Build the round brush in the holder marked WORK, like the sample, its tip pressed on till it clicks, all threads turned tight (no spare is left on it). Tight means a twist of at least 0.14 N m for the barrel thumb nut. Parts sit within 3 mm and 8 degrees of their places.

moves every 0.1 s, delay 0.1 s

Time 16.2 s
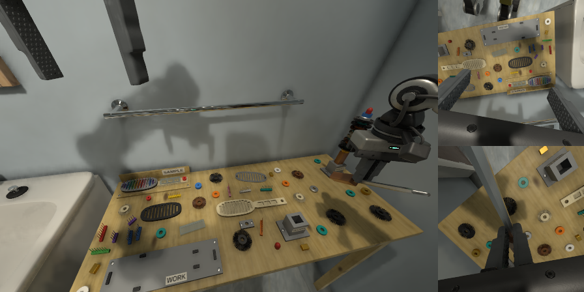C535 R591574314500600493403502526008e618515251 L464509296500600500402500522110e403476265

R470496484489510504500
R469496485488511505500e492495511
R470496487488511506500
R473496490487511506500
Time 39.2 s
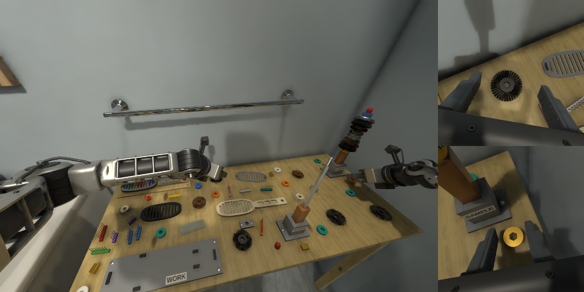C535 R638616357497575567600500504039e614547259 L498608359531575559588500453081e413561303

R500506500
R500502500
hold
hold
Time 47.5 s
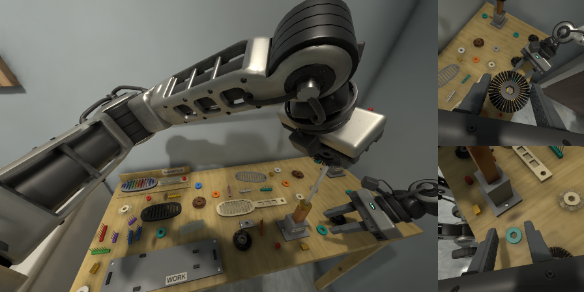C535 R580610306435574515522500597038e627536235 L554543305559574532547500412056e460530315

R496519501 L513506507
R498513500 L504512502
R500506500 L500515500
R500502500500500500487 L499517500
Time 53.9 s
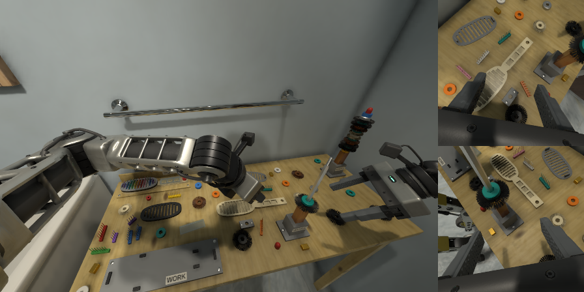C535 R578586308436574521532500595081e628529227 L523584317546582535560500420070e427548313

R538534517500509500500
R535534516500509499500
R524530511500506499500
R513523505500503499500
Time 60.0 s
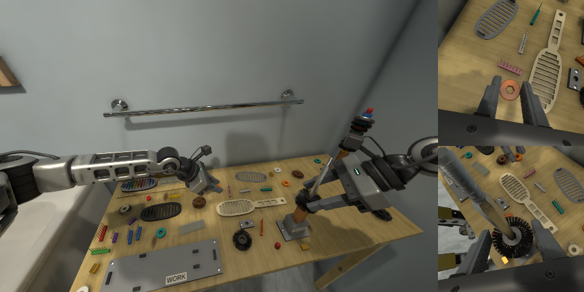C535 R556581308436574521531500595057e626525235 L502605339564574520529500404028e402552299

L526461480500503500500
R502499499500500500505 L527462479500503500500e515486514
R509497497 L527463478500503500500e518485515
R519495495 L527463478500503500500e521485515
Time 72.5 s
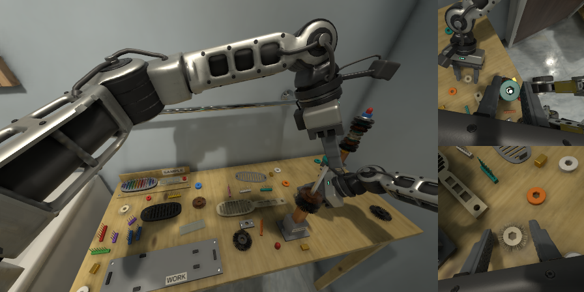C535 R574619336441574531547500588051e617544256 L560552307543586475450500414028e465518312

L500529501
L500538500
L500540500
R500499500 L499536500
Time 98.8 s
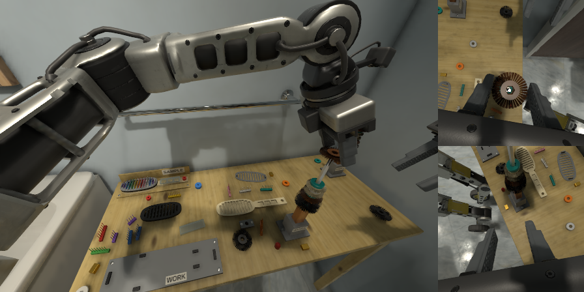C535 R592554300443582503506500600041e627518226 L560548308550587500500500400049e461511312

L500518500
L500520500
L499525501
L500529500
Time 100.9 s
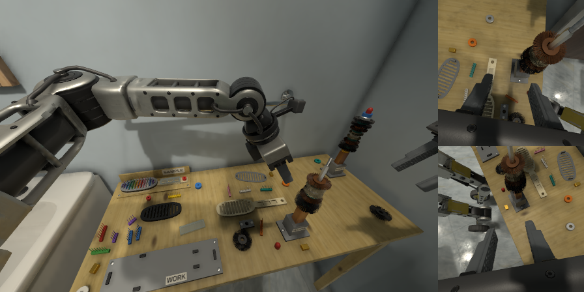C535 R592555300443582503506500600041e627518226 L540570322553584506512500401052e437525316

L495527538501490496500
L504526533501489497500
L512526530501489497500
L521526525501490496500
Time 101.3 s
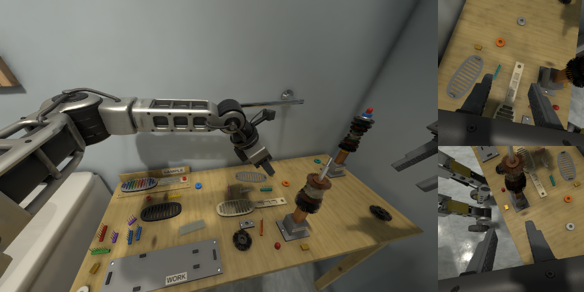C535 R592555300443582503506500600041e627518226 L539582338556581516527500404052e439532316

L529526521502490496500
L537525518502489496500e540513500
L543526515502489496500
L544527513502490496500
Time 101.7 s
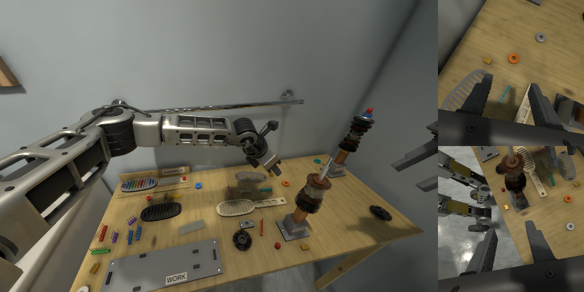C535 R592554300443582503506500600041e627518226 L553594348557578526542500409052e455539316

L541528512502491497500
L529525508502493498500
L516521503502496499500
L506512501501498499500
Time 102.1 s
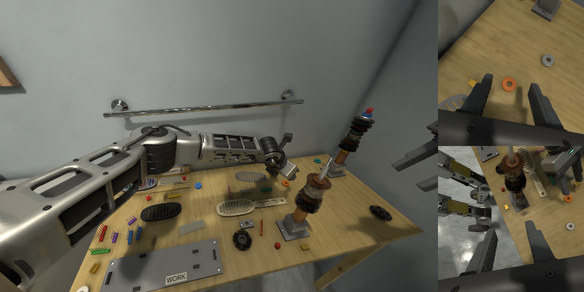C535 R592555300443582503506500600041e627518226 L567606352556575535553500415052e470548311

hold
hold
hold
R503509503500503500540 L503505502500500500486
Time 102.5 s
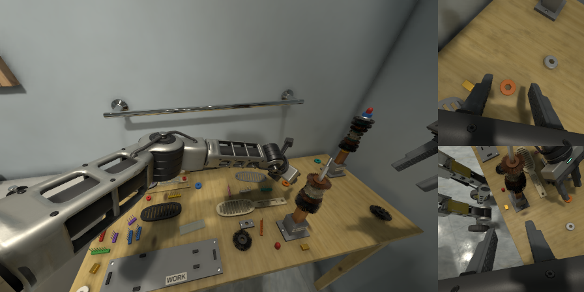C535 R592554300443582503506500600041e627518226 L568608352557574536553500416052e471548311

R506520506500508500500 L505512503
R511531509500513499500 L507519503
R515538512500516499500 L506522503
R519540513499518499500 L504519502
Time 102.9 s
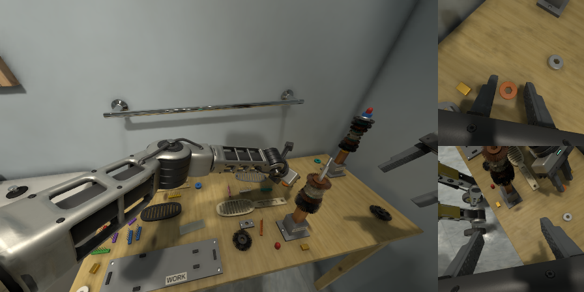C535 R597567303445583513523500597081e628523224 L571615353556574536553500415038e476553307

R523539514499519498500 L501513501
R527535514500519498500 L499506500
R531533513500519498500 L500502500500500500487
R535531513500519498500
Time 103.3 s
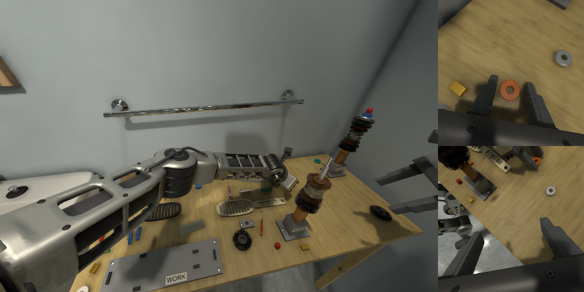C535 R608583309453584527550500586081e628527223 L571619354556574536553500415028e477555306

R537529514499519498500
R539526514499518499500
R541525514499518499500 L500498500500500500495
R541527514499519498500 L500490500
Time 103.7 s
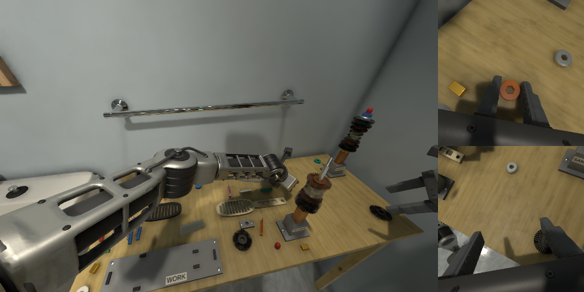C535 R626595315464585537573501569081e628529227 L571619353557574536553500415028e477555306

R538529513499518498500 L499480500500501500500
R527527509499512499500 L497467497500502500500
R515522505500506499500 L495457492500504500500
R506512502 L492453486500507500500
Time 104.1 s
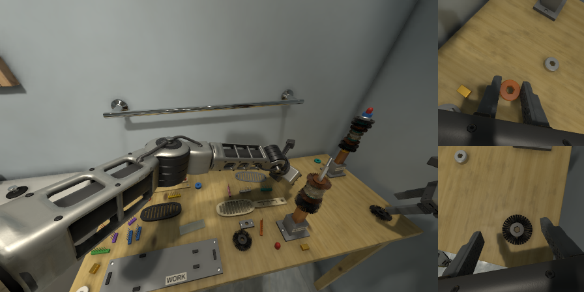C535 R638607319473587542584500554081e627533234 L570605352558574534551500414028e472547310

R501503500500501500500 L489454481500509500500e473472512
L487456479499510500500e474472510
L486456478499511500500
L486457477499512500500
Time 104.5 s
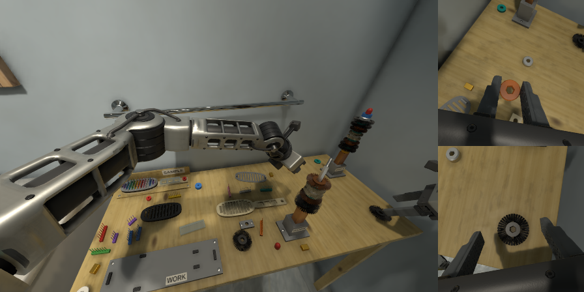C535 R639608319473587542585500553081e627533234 L564585343562574525538500407028e460535315

L486456476500512500500
L485457474500511500500
L484459473500511500500
L482462471499512500500
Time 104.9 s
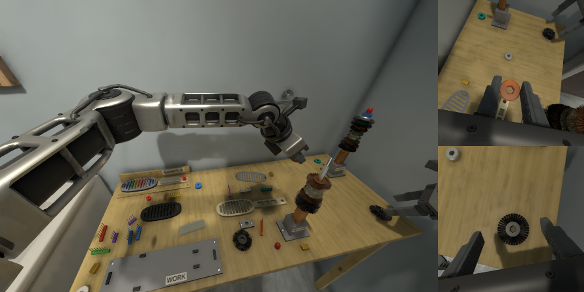C535 R639608319473587542585500553081e627533234 L557566332566574515521501402028e449527316

L481464469499512501500
L479467466500512501500
L478471464500511500500
L482474466499510500500
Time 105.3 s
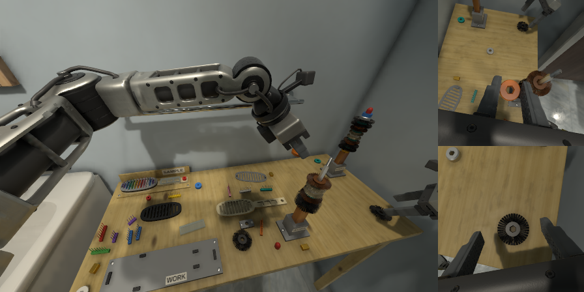C535 R639608319473587542585500553081e627533234 L548551317567574504504501400028e440521315

L489478471499509500500
L500483481499506500500
L508488491
L508493497
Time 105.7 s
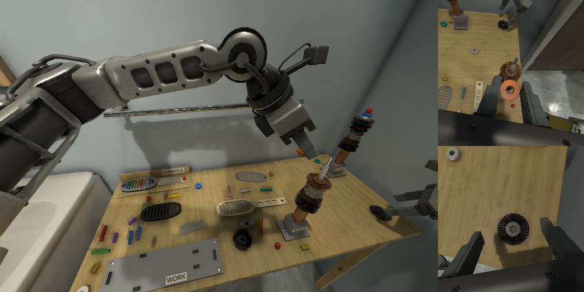C535 R639608319473587542585500553081e627533234 L546544309567574497495500400028e438518315

hold
hold
hold
R499503501500502500486 L513501499e512495500
R498506502500505500500 L526500499
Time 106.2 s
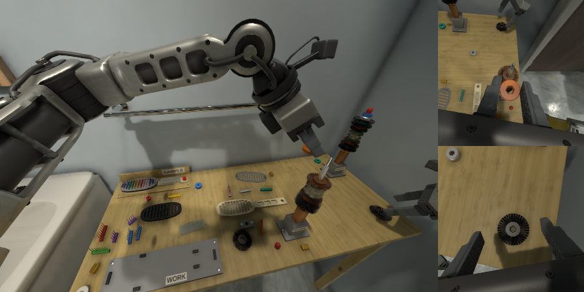C535 R639608319474587543585500553081e627533234 L548543308567574497496500400028e442516315

R498511503500509500500 L530500498
R498515505500512500500 L525501499
R497515505500511500500 L514505500
R498515503500508500500 L504511500
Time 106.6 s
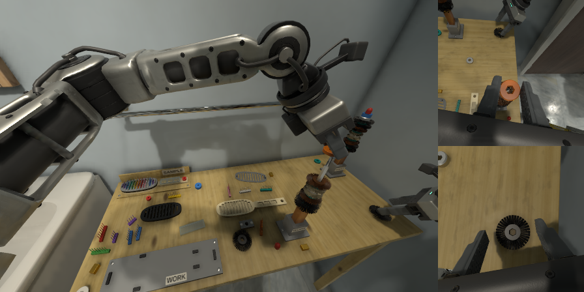C535 R637614321480587546592500540067e627534235 L559543307567574497495500400028e452516314

R499514501500505500500 L500515500
R499513501 L500516500
R500508500 L500517500
R500502500500500500487 L499519500
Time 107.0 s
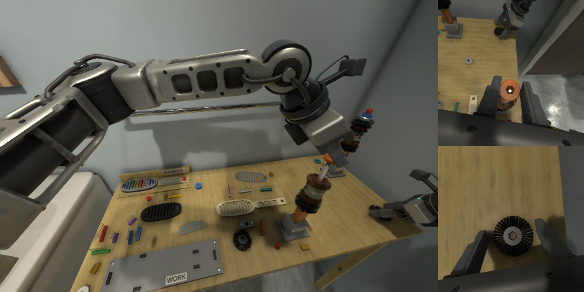C535 R637620321483587547594500534067e626536236 L560550307567574497495500400028e452519315

L500522500
L500525500
L500521500
R500498500 L499514500
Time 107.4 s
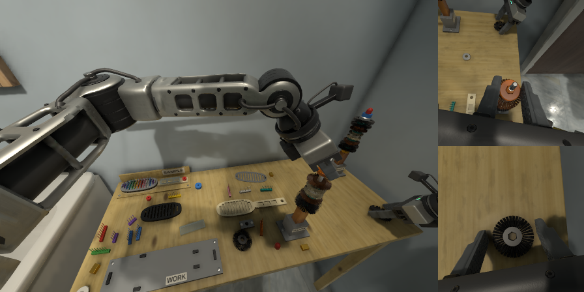C535 R637620321483587547594500534067e626536236 L560559307567574497495500400028e451523316

R500490500 L500507500
R498480500500499500500 L500502500500500500513
R491469502500497500496
R483461504500494500500 L499500500
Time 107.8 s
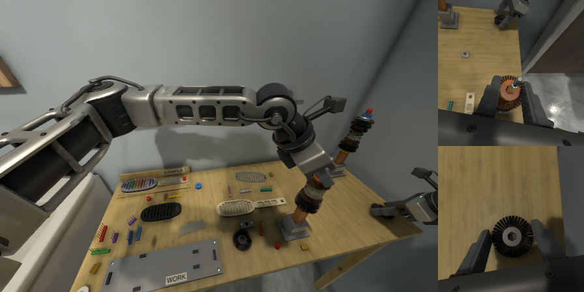C535 R637615321483587547594500535057e627534235 L560563308567574497495500400040e451525316

R472462507500491500500 L492498500
R462467509500488500500 L483496501
R457470510500486500500 L471493502
R456470510500486500500 L462490503500500501500
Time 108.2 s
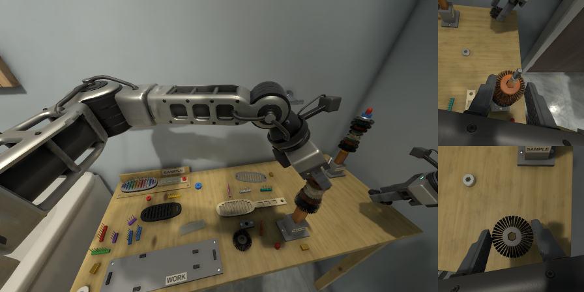C535 R623597325476587544587500549057e627527233 L554561308567574497496500400041e444525316

R456470508500486500500 L457490507500500503500e462493495
R457469506500485501500 L456491511501500505500e464493493
R458468502500484501500 L457492513500500506500e468495492
R460467497500485500500 L460492513500500507500e471494491
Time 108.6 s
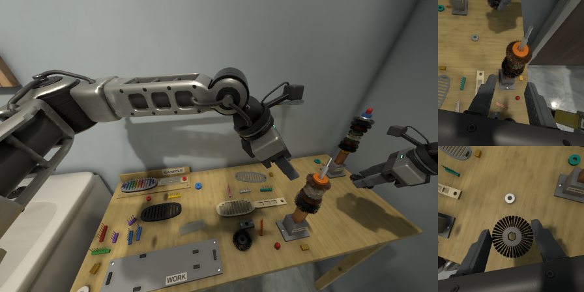C535 R606585328468587538576500565057e626524236 L538558311564577498496500400041e431523314

R463467491500485500500 L469494510500501506500
R467466486500485500500e498488499 L479496507500501504500
R471466480499485500500e499487495 L490498504
R474466474499486501500e500490492 L497500501
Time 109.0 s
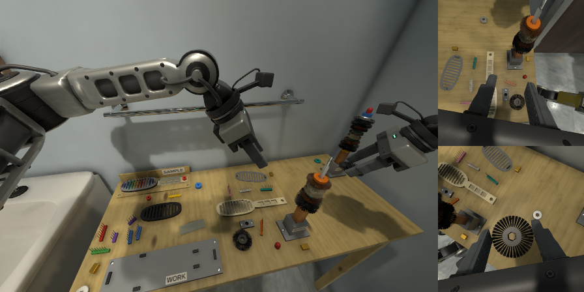C535 R589570325460587530559499581057e625518237 L524554316558582497495500400041e421521311

R477466470500486501500
R478465467500486500500
R477465468499487500500
R477468473499488500500
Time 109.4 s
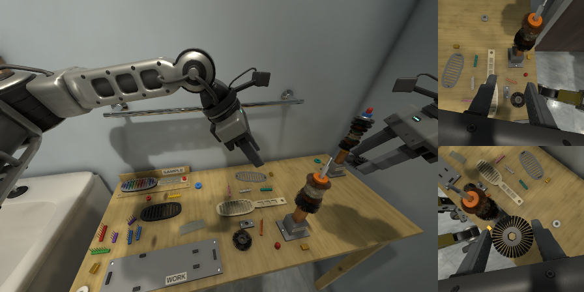C535 R577553310454587519538499593057e625514232 L523554316557582497495500400041e421521311

R479476484500492501500
R482484495500496501500
R489492500
hold
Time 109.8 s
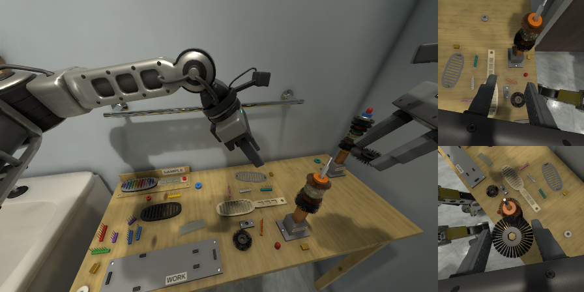C535 R569544305452587515528500596057e624512232 L523554316557582497495500400041e421521311

R500500500
R500500500500500500500
R498500501
R487500504e496492507
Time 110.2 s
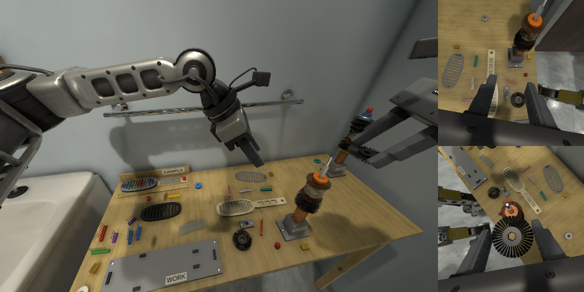C535 R568543305452587514528500596057e624511233 L523554316557582497495500400041e421521311

R475500507e492488514
R472500508
R476501507
R486507504
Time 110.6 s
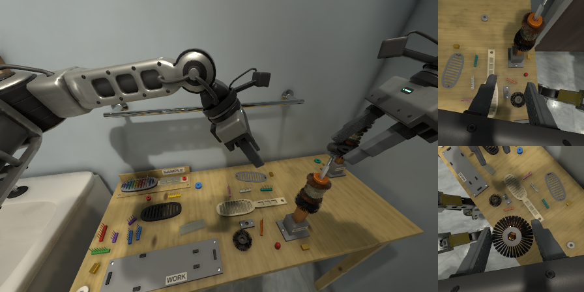C535 R558543308452587514528500596057e621507238 L523555316557582497495500400041e421521311

R496514501
R500518500
R501519500
R501522500
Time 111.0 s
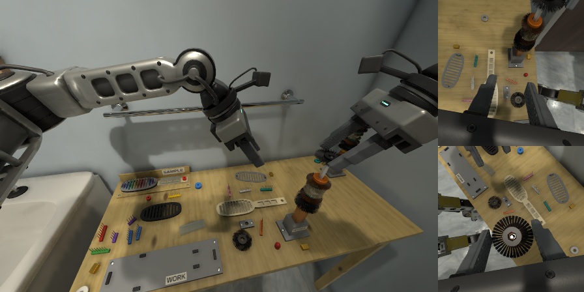C535 R556549308452587514528500596057e621508240 L523554316557582497495500400041e421521311

R500524500
R500523500e501504501
R500517500
R500509500
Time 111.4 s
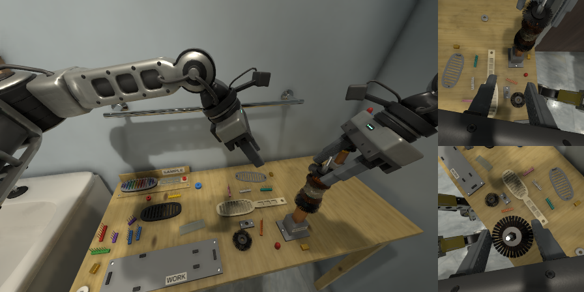C535 R556560308452587514528500596057e622512240 L523555316557582497495500400041e421521311

R500503500500500500513
hold
hold
hold
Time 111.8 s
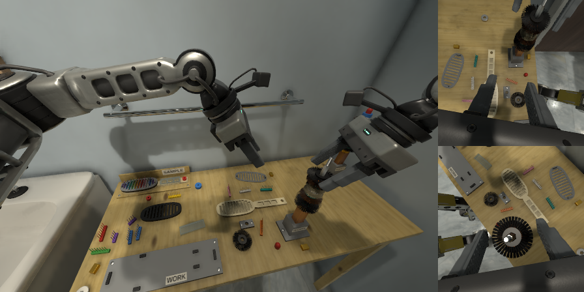C535 R556561308452587514528500596070e622512240 L523555316557582497495500400041e421521311

R502500499
R509498497
R518495495
R528489491
R534484488
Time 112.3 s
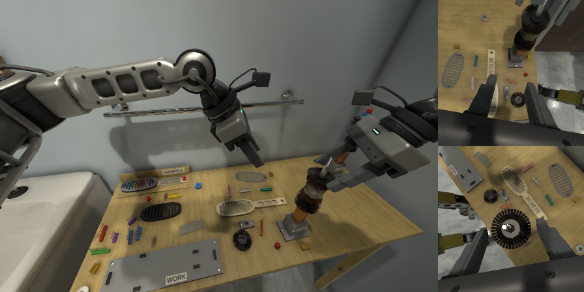C535 R561559307452587514528500596070e624514235 L523555316557582497495500400041e421521311

R528474486
R517465485
R510458484e500492487
R508457484e498488490
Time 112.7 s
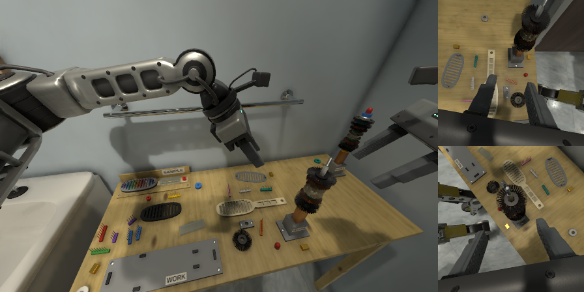C535 R571548301452586515528500596070e626515228 L523555316557582497495500400041e421521311

R506465486e498491494
R504476491
R502488496
R500497499
